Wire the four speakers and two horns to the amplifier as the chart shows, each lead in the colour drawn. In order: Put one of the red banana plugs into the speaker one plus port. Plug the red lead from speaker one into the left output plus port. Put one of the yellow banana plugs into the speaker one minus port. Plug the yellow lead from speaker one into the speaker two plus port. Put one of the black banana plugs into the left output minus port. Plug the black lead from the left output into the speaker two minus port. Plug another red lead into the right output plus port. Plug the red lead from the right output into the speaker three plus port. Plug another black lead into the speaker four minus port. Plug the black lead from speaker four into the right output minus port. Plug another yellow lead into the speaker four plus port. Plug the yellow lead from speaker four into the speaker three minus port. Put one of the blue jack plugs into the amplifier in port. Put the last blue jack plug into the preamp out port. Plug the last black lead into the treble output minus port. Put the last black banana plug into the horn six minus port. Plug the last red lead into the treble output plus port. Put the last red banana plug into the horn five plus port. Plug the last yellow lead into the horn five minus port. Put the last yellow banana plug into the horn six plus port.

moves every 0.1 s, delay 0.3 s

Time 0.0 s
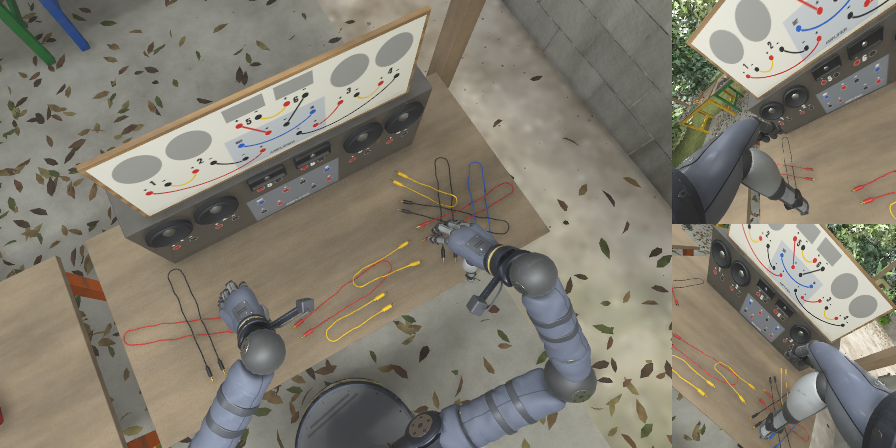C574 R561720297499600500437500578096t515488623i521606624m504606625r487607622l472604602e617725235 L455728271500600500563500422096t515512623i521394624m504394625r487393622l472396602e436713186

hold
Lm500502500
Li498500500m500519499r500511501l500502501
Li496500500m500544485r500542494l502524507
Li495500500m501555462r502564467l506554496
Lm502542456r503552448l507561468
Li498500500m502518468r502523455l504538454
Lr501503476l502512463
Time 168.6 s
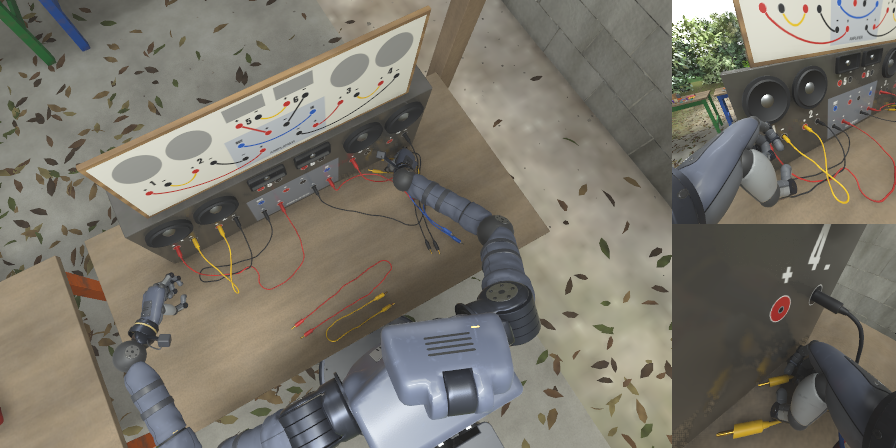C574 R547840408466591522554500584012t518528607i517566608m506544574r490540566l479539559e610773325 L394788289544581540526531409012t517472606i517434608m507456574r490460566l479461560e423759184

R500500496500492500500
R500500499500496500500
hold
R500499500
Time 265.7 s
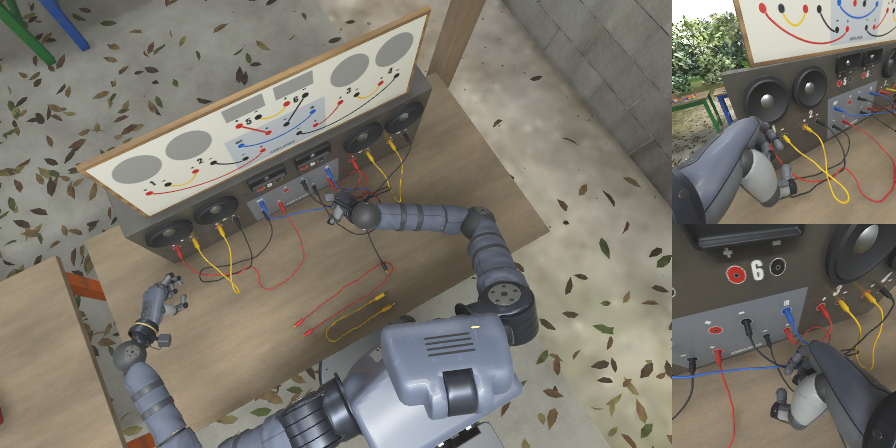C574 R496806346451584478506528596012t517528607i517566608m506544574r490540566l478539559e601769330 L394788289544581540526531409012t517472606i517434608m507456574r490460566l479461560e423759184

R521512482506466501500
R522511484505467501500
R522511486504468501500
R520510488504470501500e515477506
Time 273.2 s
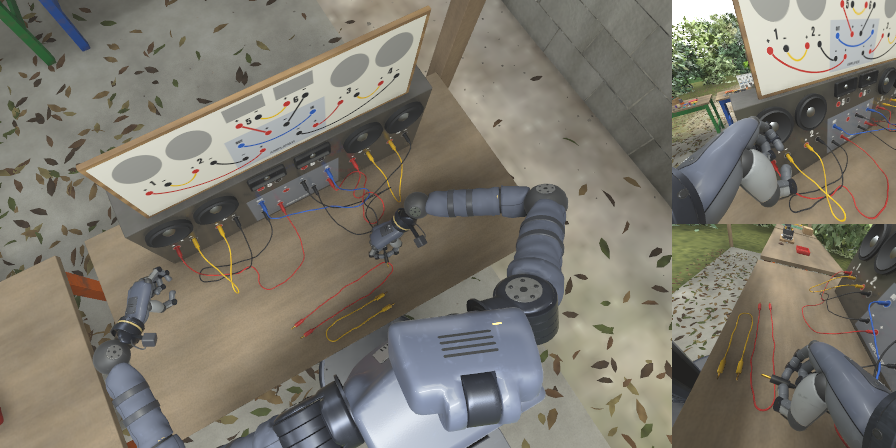C574 R536812318514592463401512491001t517535606i519556608m507545562r490543556l478542551e624732332 L394767289544581540526531409012t517472606i517434608m507456574r490460566l479461560e423739184

R495487511493526486500
R495486511492527487500
R494485512491528488500
R494485512490529488500
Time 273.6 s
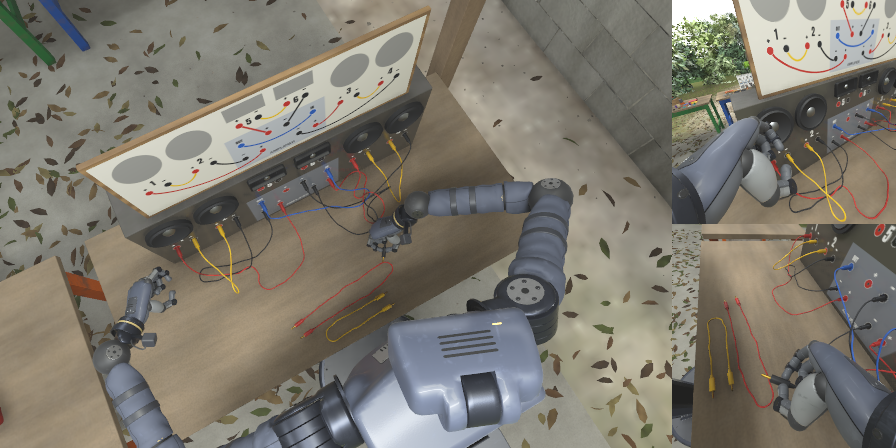C574 R534806321516585450410533529001t517535606i519556608m507545562r490543556l478542551e623729335 L394767289544581540526531409012t517472606i517434608m507456574r490460566l479461560e423739184

R493485514490530490500
R492485515491531493500
R491485514493531495500
R489485514495531497500e502494501
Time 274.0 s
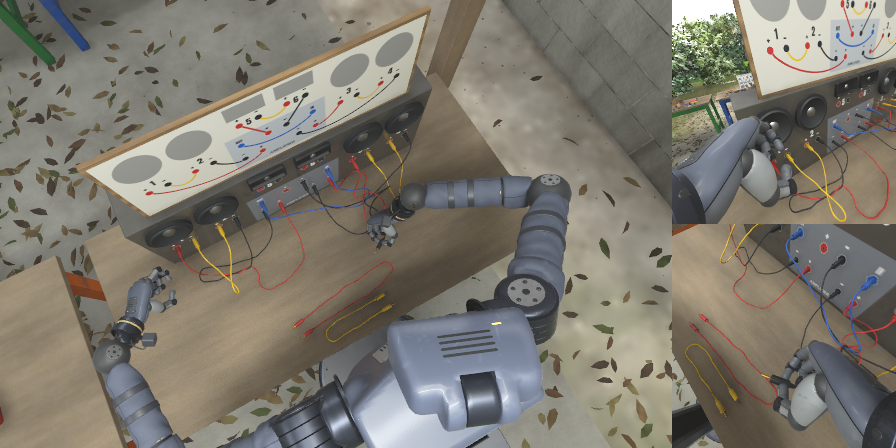C574 R530799326504575434436552556001t517535606i519556608m507545562r490543556l478542551e622727336 L394767289544581540526531409012t517472606i517434608m507456574r490460566l479461560e423739184

R488486514498530499500
R488487514501529500500
R487488512504528500500
R486489512506527500500
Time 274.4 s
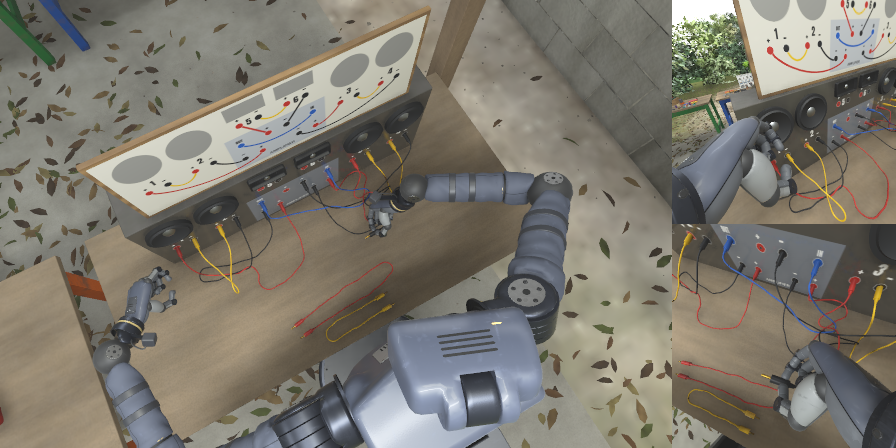C574 R525792333476570433469560574001t517535606i519556608m507545562r490543556l478542551e623725336 L394767289544581540526531409012t517472606i517434608m507456574r490460566l479461560e423739184

R485490513508527499500
R484491513510527497500
R483491513512528496500t501512494i503486490
R482491514512529495500t502515492i504484488e461512509
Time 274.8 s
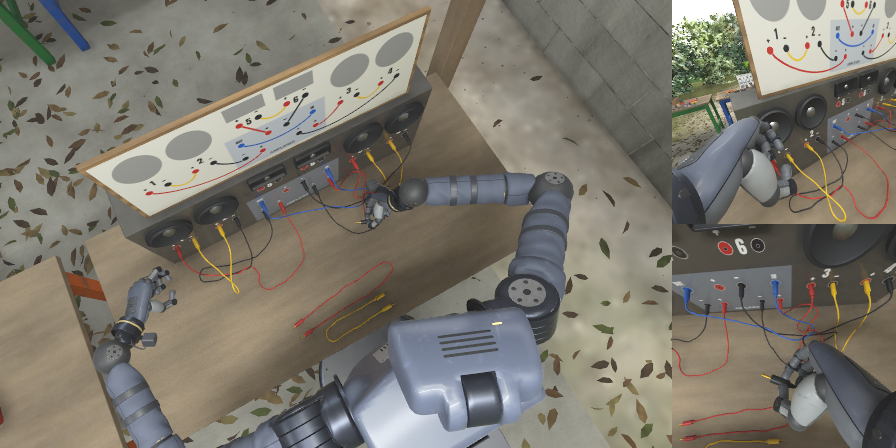C574 R518788339453575454502553585001t517535606i519556608m507545562r490543556l478542551e621727336 L394767289544581540526531409012t517472606i517434608m507456574r490460566l479461560e423739184

R481492516512530493500t502517490i504482486e451511510
R481493518511530491500t503520488i505480484e443510508
R480494519508531491500t503522486i505478482
R480495520506532492500t503524484i506477480
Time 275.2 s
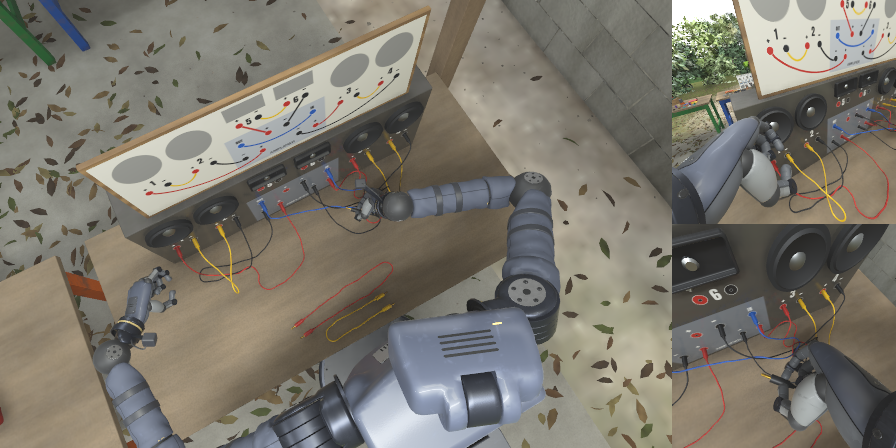C574 R511785345446583485536539585001t517535606i519556608m507545562r490543556l478542551e605732340 L394767289543581540526531409012t517472606i517434608m507456574r490460566l479461560e423739184

R479495524504532493500
R478496529502529495500t503523486i505478482
R478498532501519498500t502519489i504481485e459493497
R480500533500509500500t503521487i505479483e471489499
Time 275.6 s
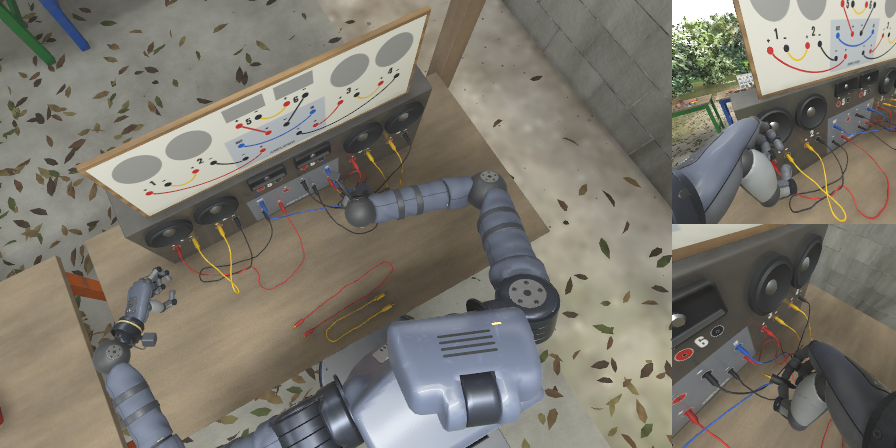C574 R502782357460589520579523557000t517535606i519556608m507545562r490543556l478542551e580736340 L394767289543581540526531409012t517472606i517434608m507456574r490460566l479461560e423739184

R486501527500504500500t503523485i505477481e482492499
R492501517t504524484i506476480e489495499
R496501507
R499500502t503520487i505479483
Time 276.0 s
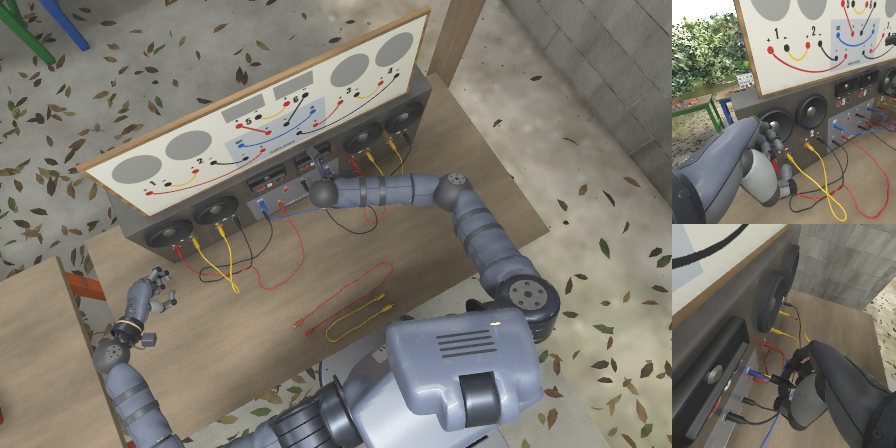C574 R494782371467590528589521541000t517535606i519556608m507545562r490543556l478542551e566733339 L394767289543581540526531409012t517472606i517434608m507456574r490460566l479461560e423739184

Rt502516491i504483487m500501499r500501499l500501499
Rt501512494i503486490
Rt502510495i503488491m500500499l500500499
Rm500499500l500499500
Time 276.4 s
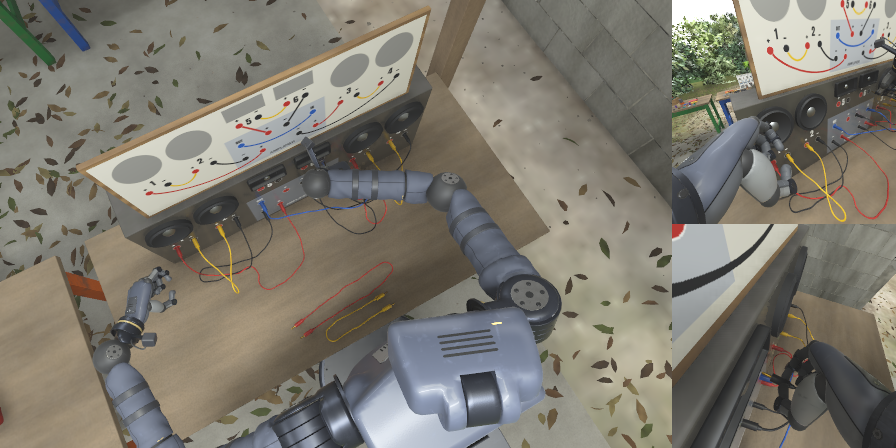C574 R493782373467590528589520541000t517535606i519555608m507545562r490543556l478542551e565732339 L394767289544581540526531409012t517472606i517434608m507456574r490460566l479461560e423739184

hold
hold
hold
hold
